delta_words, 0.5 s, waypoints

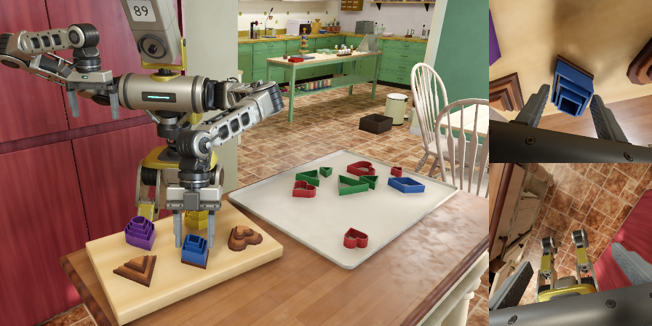R -419 294 1022, 0 100 0, -99 0 16, 110. L -103 474 667, 0 95 -31, 100 -1 -3, 57. Base. Camera 546, 0 40 92, 100 -1 0

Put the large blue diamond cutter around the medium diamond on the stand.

R right 0 L right 70 up 45 away 43 ccw 11 open 12 B500500500
